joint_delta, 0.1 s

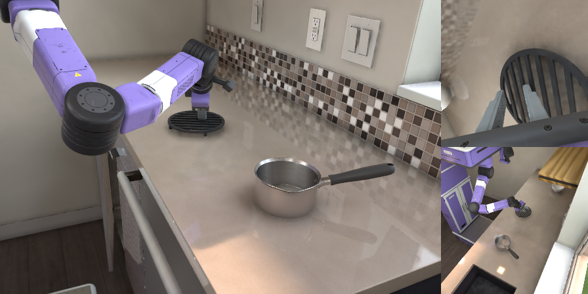R joints 82 62 -95 124 -98 64 63, 742 26 46, 27 60 -75, -30 -68 -66, 32. Torso joints 466. Camera 342 -1012 452, 37 82 -43, 92 -39 4

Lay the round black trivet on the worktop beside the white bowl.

R588487471536480490516502
